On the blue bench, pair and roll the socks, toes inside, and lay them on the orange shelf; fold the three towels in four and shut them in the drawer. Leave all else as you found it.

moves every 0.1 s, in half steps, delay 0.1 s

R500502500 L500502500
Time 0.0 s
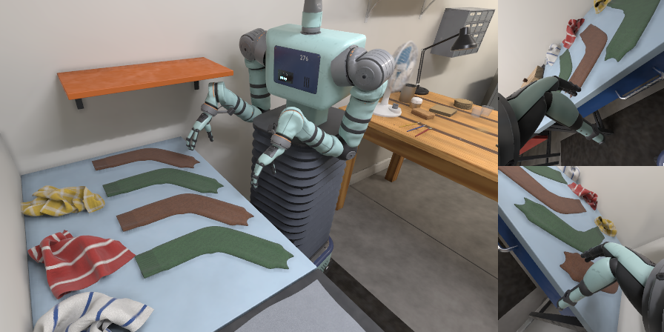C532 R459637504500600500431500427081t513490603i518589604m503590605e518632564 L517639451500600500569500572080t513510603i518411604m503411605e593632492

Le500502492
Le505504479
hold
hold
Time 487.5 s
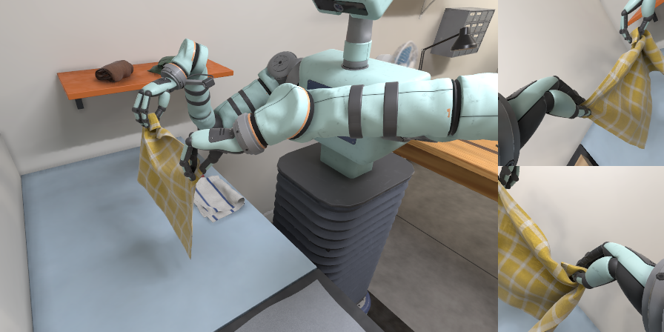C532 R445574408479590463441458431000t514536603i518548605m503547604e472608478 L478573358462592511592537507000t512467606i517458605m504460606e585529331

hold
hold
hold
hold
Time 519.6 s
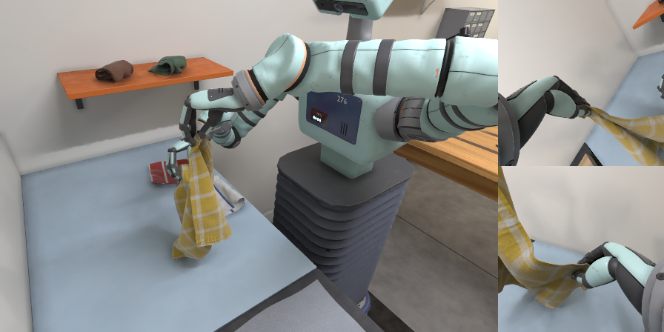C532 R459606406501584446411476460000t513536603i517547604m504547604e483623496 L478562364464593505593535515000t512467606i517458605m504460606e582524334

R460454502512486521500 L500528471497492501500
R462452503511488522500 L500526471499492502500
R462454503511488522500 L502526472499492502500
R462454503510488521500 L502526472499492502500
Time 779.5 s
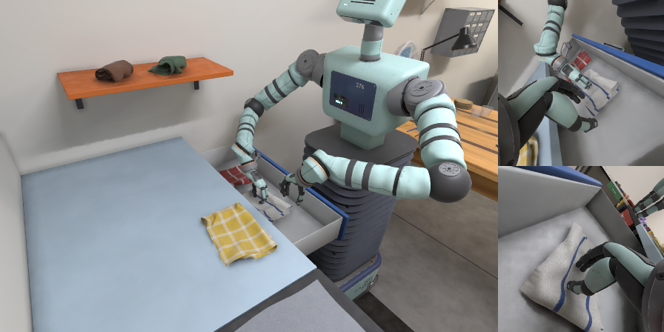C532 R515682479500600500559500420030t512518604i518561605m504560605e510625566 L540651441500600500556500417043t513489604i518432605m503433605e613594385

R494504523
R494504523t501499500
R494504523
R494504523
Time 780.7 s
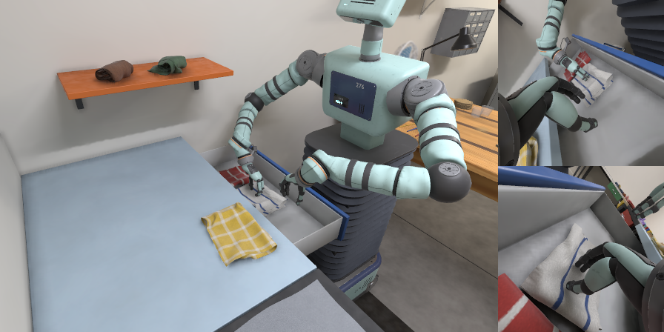C532 R512679490500600500559500420030t513518605i518560606m503561606e509620576 L540651441500600500556500417043t513489604i518432605m503433605e613594385

R502474501
R498474499
R493470488499500502500t500501500
R487464477498502503500
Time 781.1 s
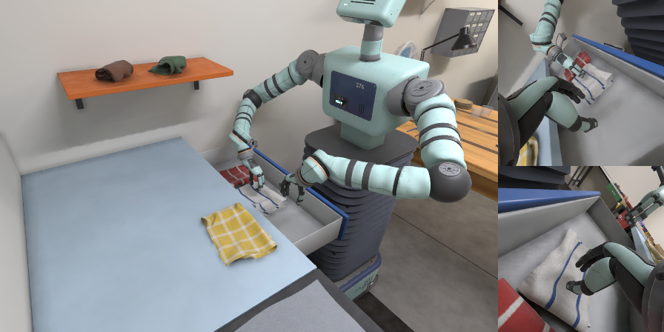C532 R512673489499600500559500420030t513517605i517560605m504560605e507617576 L540651441500600500556500417043t513489604i518432605m503433605e613594385

R482462473497502505500
R482462473497502505500
R485462473497502505500e487490479
R485460473497502505500
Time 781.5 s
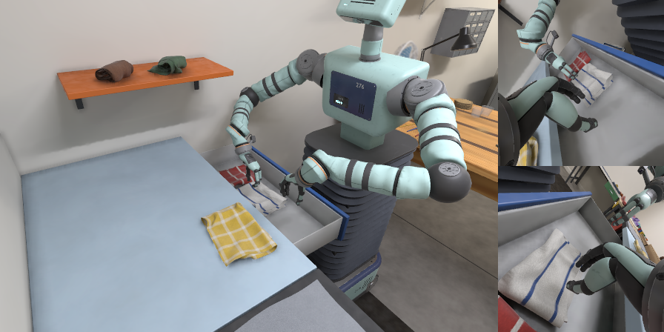C532 R507664483496600498558500419030t513518605i517560605m504561605e504614572 L540651441500600500556500417043t513489604i518432605m503433605e613594385

R482460473497502505500
R483466476498502503500
R490480486499502502500
hold
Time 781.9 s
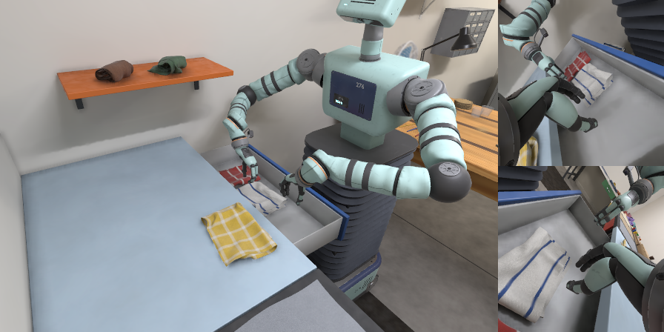C532 R503656477493600496557501418030t513518605i517560605m504561605e501611568 L540651441500600500556500417043t513489604i518432605m503433605e613594386

R502500501
hold
B500501500
B500509500
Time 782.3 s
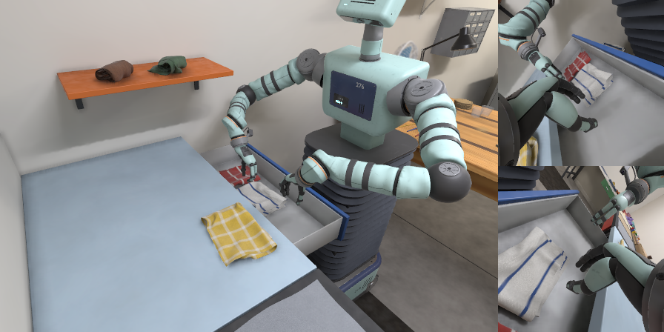C532 R503656477493600496557500418030t513518605i517560605m504561605e501611568 L540651441500600500556500417043t513489604i518432605m503433605e613594385

B500524500
R506500495 B499538501
B499547502
R508500496499500502500 B499550501
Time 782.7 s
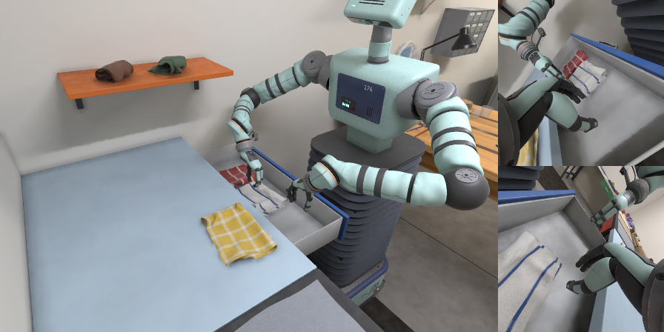C532 R512656464493600496557500418030t513518605i517560605m504561605e509611555 L549651429500600500557500418043t513489604i518432605m503433605e623594373

R501502503 B500545501
B500533501
B500517501
R497502508
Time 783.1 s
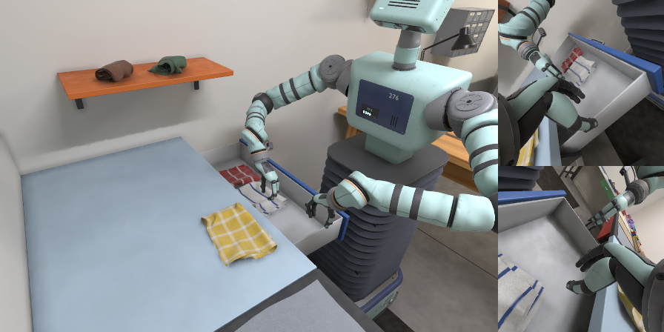C532 R521656451492600495557500418030t513518605i517560605m504561605e518612544 L558651415500600500557500418043t513489604i518432605m503433605e631594361

hold
hold
hold
hold
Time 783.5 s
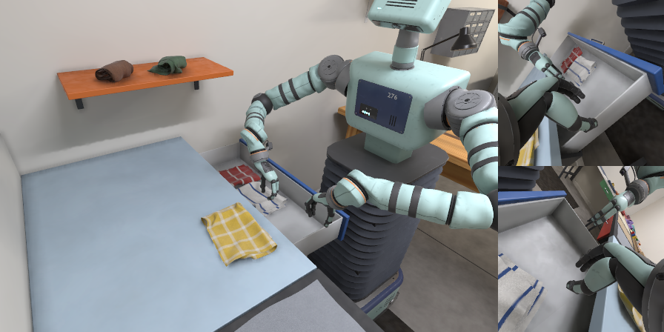C532 R521656452493600495557500418030t513518605i517560605m504561605e518611544 L558651417500600500557500418043t513489604i518432605m503433605e631594361

hold
hold
R499498502t500499500i500501500 L501498498
R495486494499500502500m500501500 L507486476502492501500
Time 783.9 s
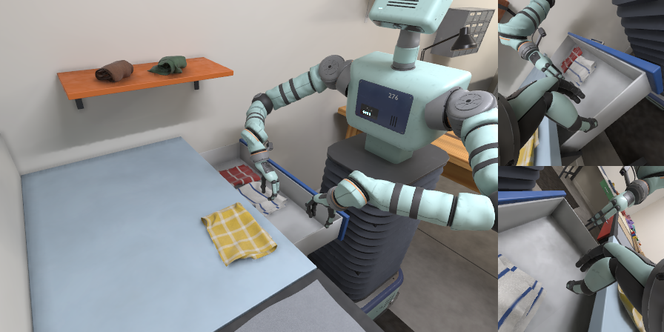C532 R521656452493600495557500418030t513518605i517560605m504561605e518611543 L558651416500600500557500418043t513489604i518432605m503433605e631594361

R489474485498502503500t500498500i500502500m500502500 L513472453503486502500
R486470481 L516466445503484502500
R484468481497502501500 L516464445502482501500
R484468481496502502500t500499500i500501500 L516466445502484501500
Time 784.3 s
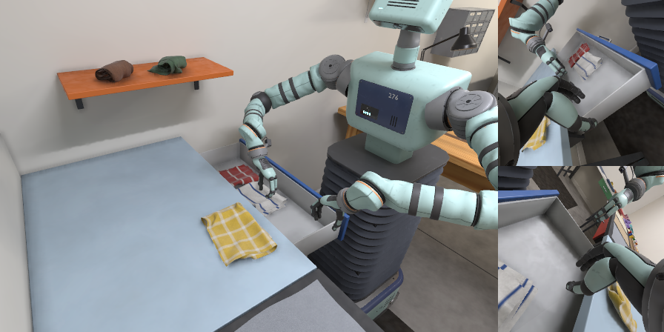C532 R517649448491599493556499417033t513517605i517562605m504562605e515608540 L561643405498600502566502425043t513489604i518432605m503433605e641587358

R483468483496502502500t500498500i500501500m500501500 L516466445503484502500
R484468481496502502500 L514466444503484502500
R482470480i500501500m500502500 L514466444502482501500
R466480469498502503500m500501500 L515462433502478504500
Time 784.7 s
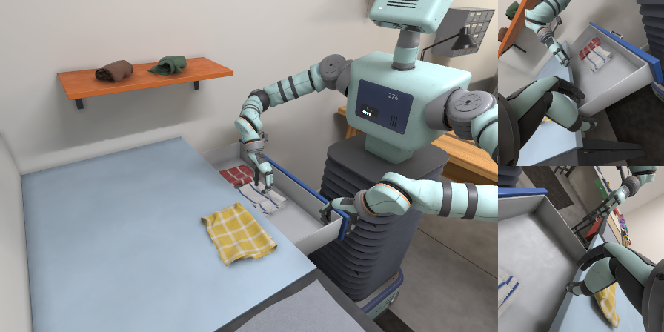C532 R513642443490599491555498417036t512515605i517563605m504563605e513605537 L564635392497600503575505435043t513489604i518432605m503433605e650580356

R449492455495502504500t500499500i500501500m500501500 L516460421501476506500
R443498449496502502500i500501500 L516462417502476504500
R440498449496502502500t500499500i500502500m500501500 L516460417504474505500
R440496449495502504500i500501500 L515460418502474504500
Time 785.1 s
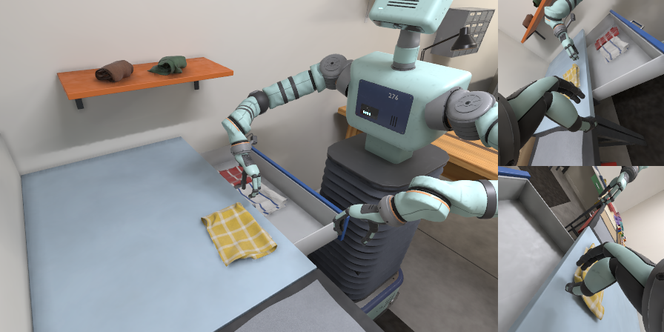C532 R501640432489599489554497416038t512514605i517564605m504564605e512603524 L567626374492600505586510450043t513489604i518432605m503433605e661573357

R440496449495504504500t500499500i500501500m500501500 L516460417502474504500
R439496451495504504500 L516460417501474506500
R444498454 L516464424501476506500
R468500473498502503500 L509478455501486503500
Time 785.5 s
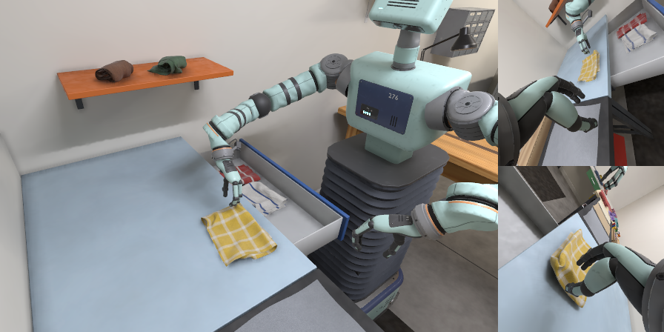C532 R487639421487598486553495415039t512514605i518565605m504565605e513600509 L570617355487599504594513468043t513489604i518432605m503433605e667567358

R491500492 L504494488
L501498503
hold
hold
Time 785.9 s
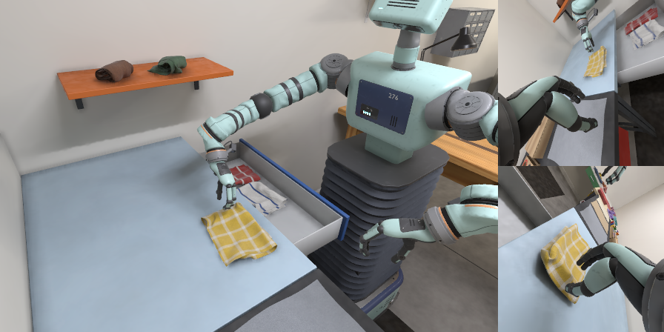C532 R486639420486598486552495415039t512514605i518565605m504565605e514599507 L570616353487599504594514470043t513489604i518432605m503433605e668567359

hold
R501518503
R499536502
R499542502
R501540503
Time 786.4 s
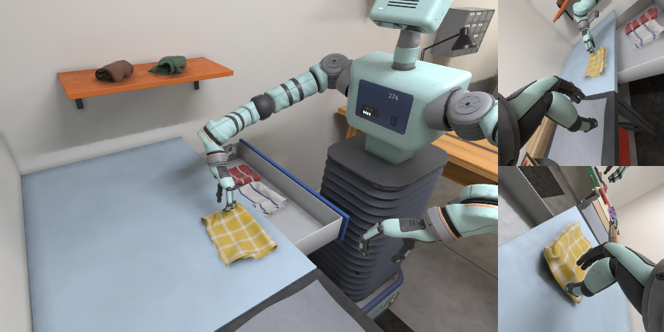C532 R486644419486598486552495415039t512514605i518565605m504565605e515602506 L570616353487599504594514470043t513489604i518432605m503433605e668567359

R502530501
R502520501
R501516503
R501514503
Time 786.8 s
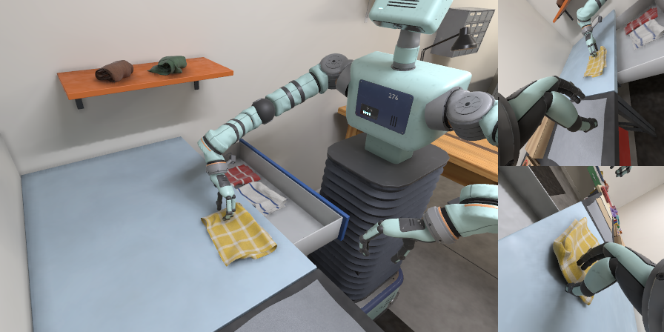C532 R486650419486598486552495415039t512514605i518565605m504565605e516604505 L570616353487599504594514470043t513489604i518432605m503433605e668567359

R502508501
hold
hold
Rt501502500i500499500m500498500
Rt501507499i500497500
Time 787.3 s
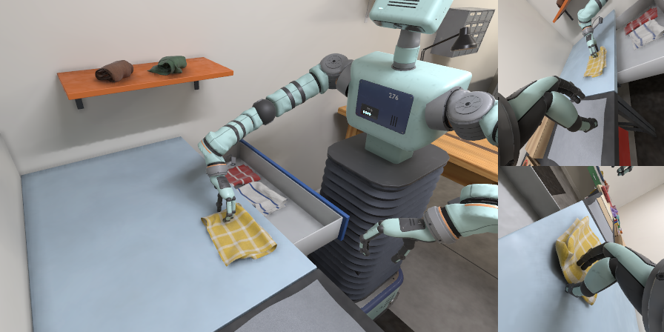C532 R486651419486598486552495415039t512513605i517565605m504565605e517604505 L570616353487599504594514470043t513489604i518432605m503433605e667567358

Rt501513498i500494499m500497499
Rt502516497i500491499m500496499
Rt501514497i500490499m500495499
Ri500491499m500495500
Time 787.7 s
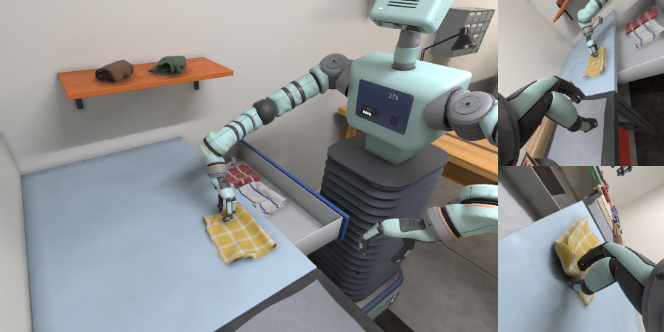C532 R486651419486598485552495415018t513529602i517558604m504560604e517604505 L570616353487599504594514470043t513489604i518432605m503433605e667567358

Rm500496500
Rt500502500m500497500
Rt500500501m500498500
hold
Rt500502500i500496500m500498500
Rt501507498i500493499m500496499
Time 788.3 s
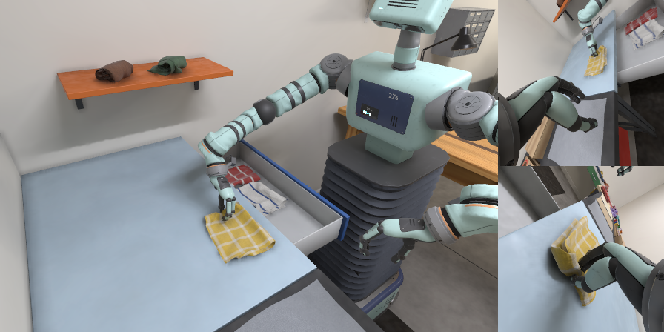C532 R486651419486598485552495415012t513530602i517554604m504556604e517604505 L570616353487599504594514470043t513489604i518432605m503433605e668567358

Rt501509497i500492498m500495499
Rt501510497i500491498m500495499
Rt501510496
Ri500491497m500496499
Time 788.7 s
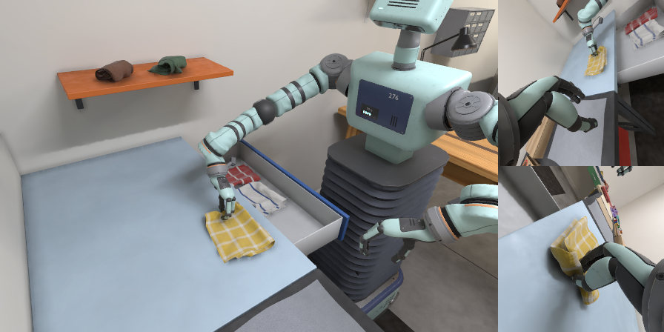C532 R486651419486598485552495415006t513533602i517552604m504552604e517604505 L570616353487599504594514470043t513489604i518432605m503433605e668567359

Rt502511496i500491497
Ri500491497
Rm500497499
Ri499491497
Rt502511496
Rm500497499
Ri500491497
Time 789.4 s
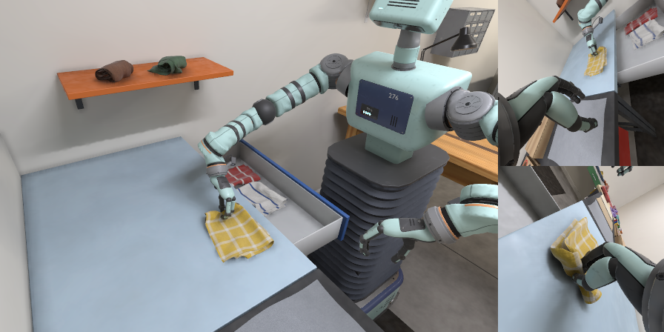C532 R486651419486598485552495415003t511534602i517550604m504550603e517604505 L570616353487599504594514470043t513489604i518432605m503433605e667567358

Ri500490497
Rm500496499
hold
Rt503512496
R501506503
Ri500491497m500497499
Rt503512495
Rm500496499
Rt503513495i499491497
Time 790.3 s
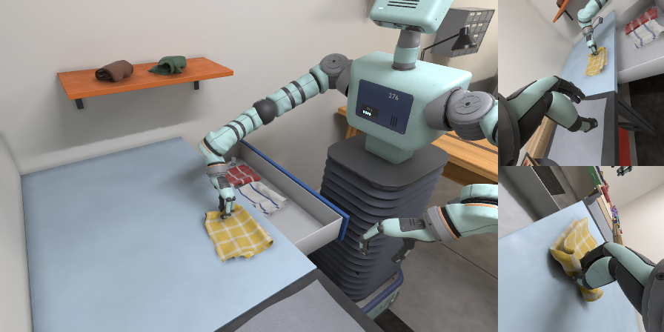C532 R486651419486598485552495415001t511535603i518548604m503548604e517604505 L570616353487599504594514470043t513489604i518432605m503433605e667567358

R501502503
R502494501
R503488499i499490497m500496499
R503486499t503510496i499493497m500497499
R502484501t503505499i499496499m500498500
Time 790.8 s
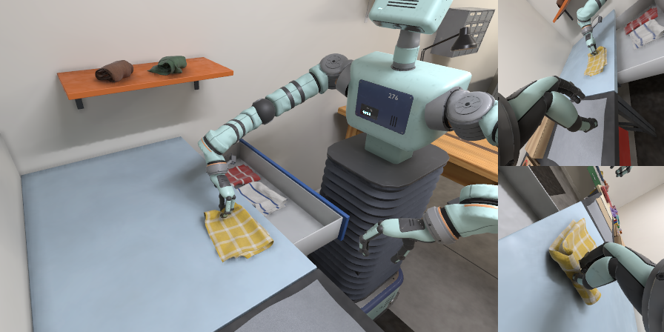C532 R486648419486598486552495415000t511535603i518547604m503548604e516603505 L570616353487599504594514470043t513489604i518432605m503433605e668567358

R502484501t503504499i500497499
R504480498499500497500
R509472494499498497500t502505499
R510468492499498497500
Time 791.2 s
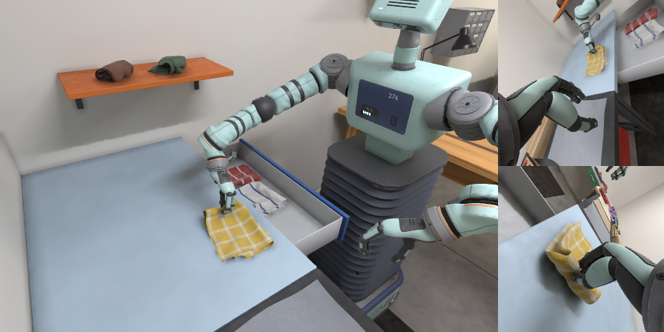C532 R487643418487598485552494415001t511534603i518547605m503548605e515601505 L570616353487599504594514470043t513489604i518432605m503433605e668567359

R509468494499498497500
R510468492501498496500i499496499m500498499
R510468492t502506498
R508478496
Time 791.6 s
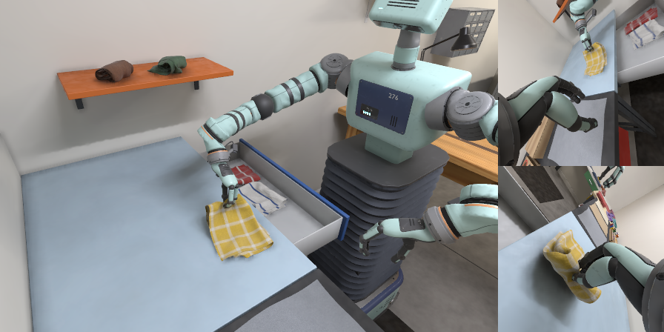C532 R489636416490598486553493416001t511534604i518547605m503548605e514598503 L570616353487599504594514470043t513489604i518432605m503433605e668567359

Ri500495498m501497499
hold
hold
hold
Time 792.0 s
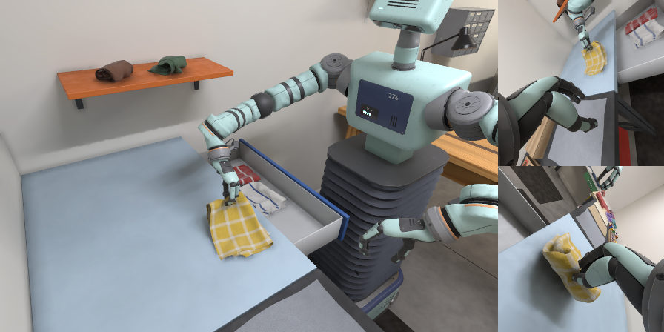C532 R489635416490598486553493416000t512534604i518547605m504548605e514597503 L570616353487599504594514470043t513489604i518432605m503433605e668567359

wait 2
R510484492499498497500
R519466484
R521462480499500497500
R521462480498498496500
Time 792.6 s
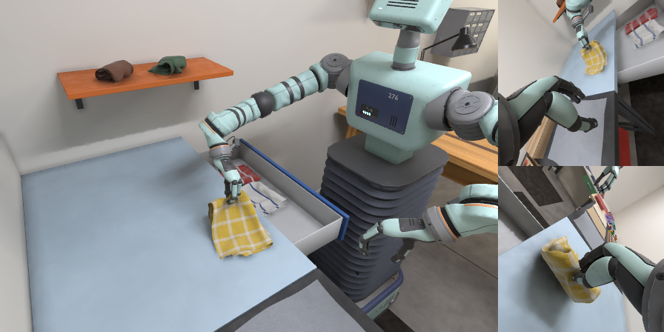C532 R492630413491599486554492416000t512534604i518547605m504548605e514595501 L570616353487599504594514470043t513489604i518432605m503433605e668567359

R521462480
R521460480499500497500
R521462480499500497500
R523462482498498496500
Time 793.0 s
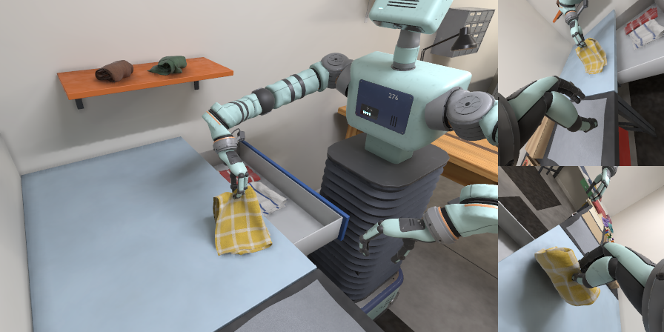C532 R496621408494599485554491417000t512534604i518547605m504548605e514590497 L570616353487599504594514470043t513489604i518432605m503433605e668567359

R525466481
R528468481499498497500
R531470480501498496500
R534472480498498496500
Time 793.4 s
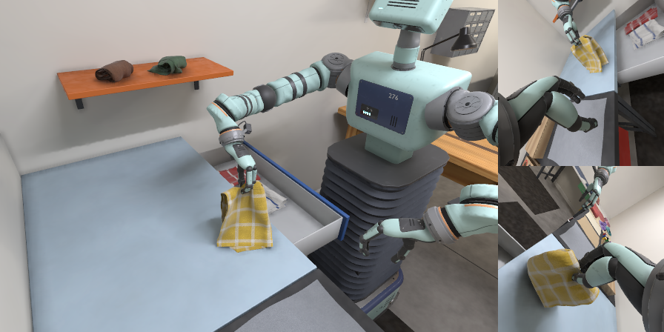C532 R502613403497599484555489417000t512534604i518547605m504548605e515586493 L570616353487599504594514470043t513489604i518432605m503433605e668567359

R533472481
R531470480499498497500
R531470480501498496500
R534472482498500496500
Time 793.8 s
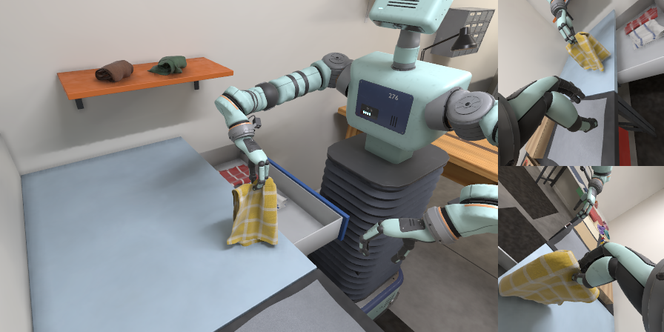C532 R509606398499599484556487418000t512534604i518547605m504548605e517583489 L570616353487599504594514470043t513489604i518432605m503433605e668567359

R543482491498500496500
R553492500
R558498504499498497500t502507498e496504509
R558500501498498496500t502509497i499494498m500496499
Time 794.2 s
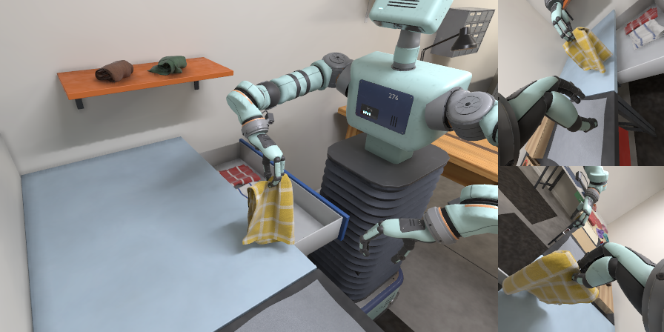C532 R520603395501599483556485418000t512534604i518547605m504548605e517583489 L570616353487599504594514470043t513489604i518432605m503433605e668567359

R558500501498500496500t502511496i499492497m500496498
R557498503t503512495i499491497m500495498
R558498504501500496500t503514494i499489496m500494497
R558498504499498494500t503516493i499488495
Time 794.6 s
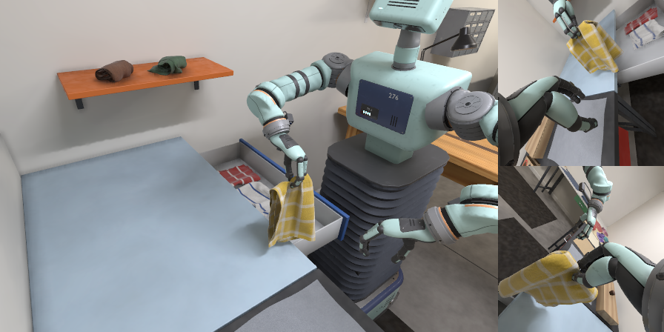C532 R533602395503598483556484419000t512535604i518547605m504548605e517585490 L570616353487599504594514470043t513489604i518432605m503433605e668567359

R550502508
R544508514501500496500
R543510515499500494500
R541510514499498494500
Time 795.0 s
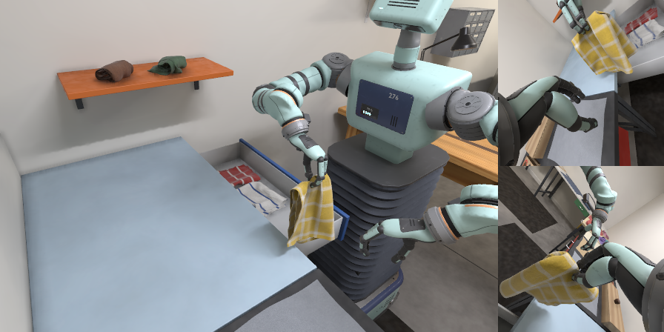C532 R544603397507598483555482419000t512535604i518546605m504547605e517587491 L570616353487599504594514470043t513489604i518432605m503433605e668567359

R541508514501498496500
R543510515501500496500t503514494i498491496
R543510515501500496500t502512495i499492497m500495498
R539510515501498496500t503514494i499491496
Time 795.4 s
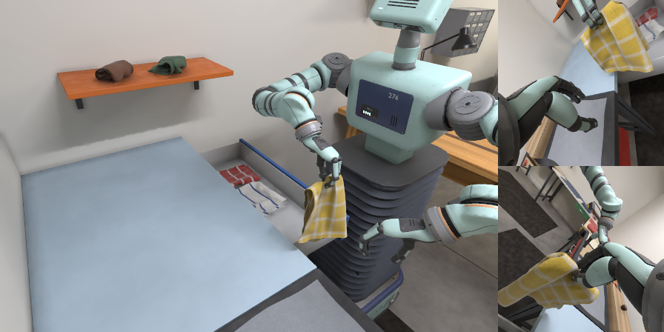C532 R553605399510598483555480419000t511535604i518547605m504547605e517590492 L570616353487599504594514470043t513489604i518432605m503433605e668567359

R525516513499498497500t503516493i499489495m500494497
R513524509t502510496i499493497m500496498
R509528508t502506498i499495498m500497499
R509526508
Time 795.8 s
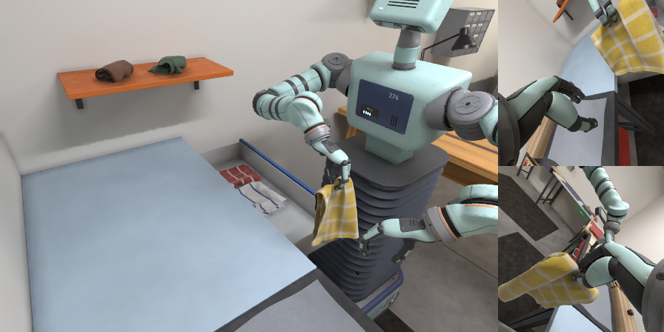C532 R558609401512598483556479420000t511534604i518547605m503547605e517593493 L570616353487599504594514470043t513489604i518432605m503433605e668567359

R509526508
R509524508
R504516505
hold
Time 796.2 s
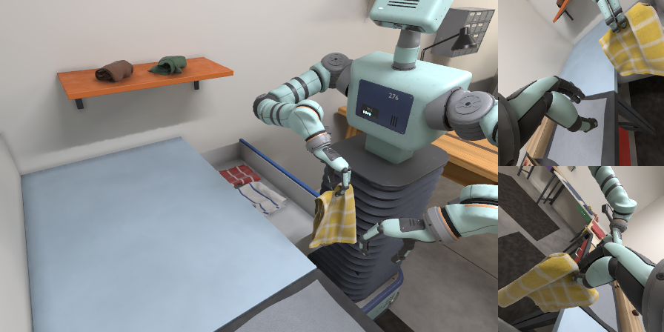C532 R560614402512598483556479420000t511534604i517547605m503547605e518596494 L570616353487599504594514470043t513489604i518432605m503433605e668567359

R501502503
hold
hold
R501500503
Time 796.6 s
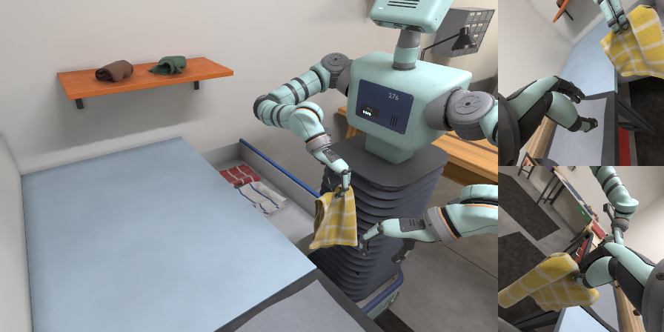C532 R560615402512598483556479420000t511534604i517547605m503547605e518596494 L570616353487599504594514470043t513489604i518432605m503433605e668567359

hold
hold
hold
hold
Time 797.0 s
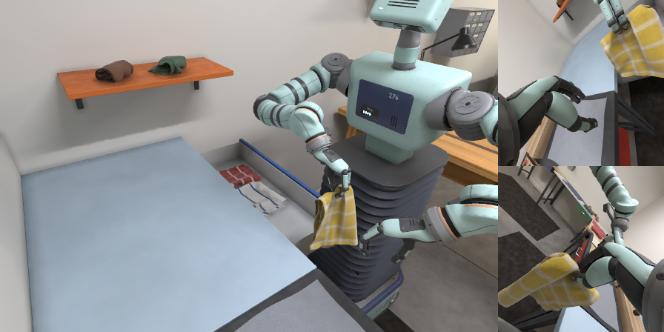C532 R560615402512598483556479420000t511534604i517547605m503547605e518596494 L570616353487599504594514470043t513489604i518432605m503433605e668567359

hold
hold
hold
hold
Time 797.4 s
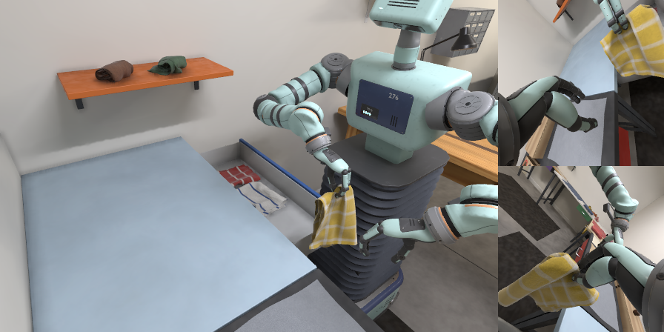C532 R560615402512598483556479420000t511534604i517547605m503547605e518596494 L570616353487599504594514470043t513489604i518432605m503433605e668567359

hold
hold
hold
hold
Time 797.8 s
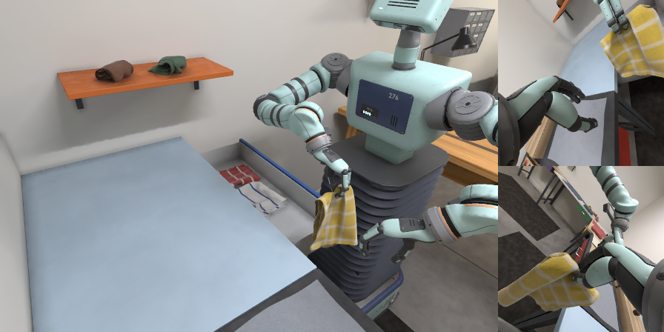C532 R560615402512598483556479420000t511534604i517547605m503547605e518596494 L570616353487599504594514470043t513489604i518432605m503433605e668567359

hold
R501504503
R503518502
R508534503
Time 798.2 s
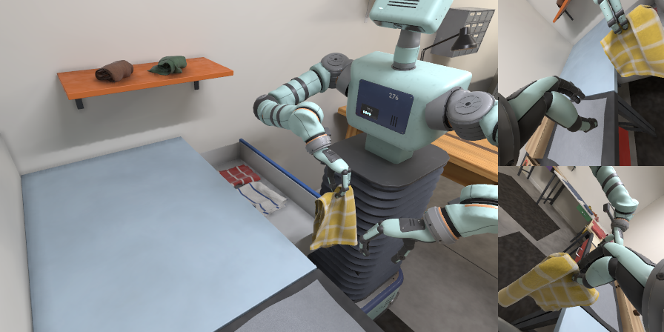C532 R560616402512598483556479420000t511534604i517547605m503547605e518597494 L570616353487599504594514470043t513489604i518432605m503433605e668567359

R508540503
R508542503
R508542503
R507542505
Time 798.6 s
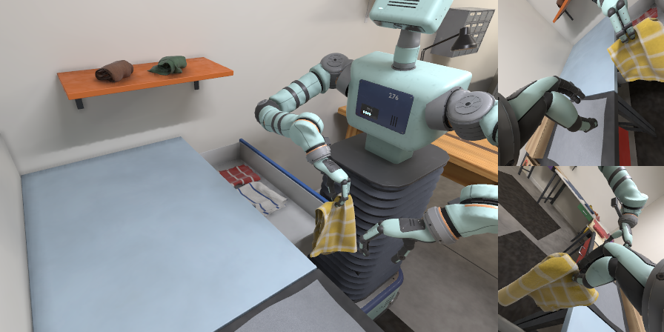C532 R562626402512598483556479420000t511534604i517547605m503547605e520603495 L570616353487599504594514470043t513489604i518432605m503433605e668567359

R504542505498500499500
R501544506497500498500
R500546507497500498500
R500546507496500499500
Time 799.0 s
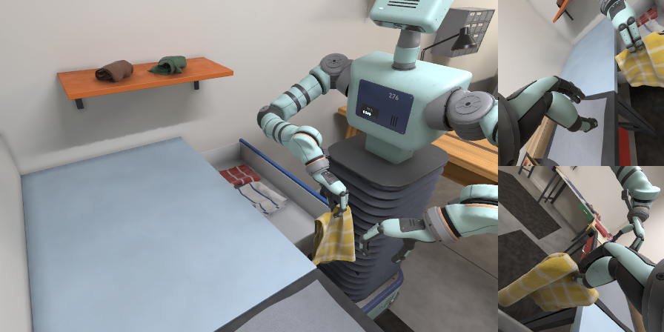C532 R562634403513597481555477420000t511534604i517547605m503547605e523610498 L570616353487599504594514470043t513489604i518432605m503433605e668567359

R500546507494500498500
R499544509495500497500
R490538518493500495500
R483532527492502494500
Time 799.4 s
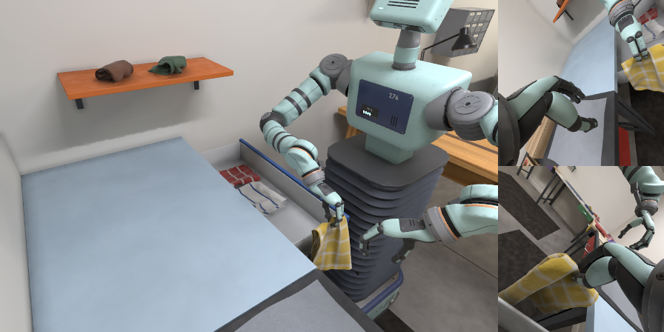C532 R561645405515596477555472421000t511534604i517547605m503547605e525617503 L570616353487599504594514470043t513489604i518432605m503433605e668567359

R481528531492502494500
R480528532492500494500
R480522532492498494500
R477514533493500495500
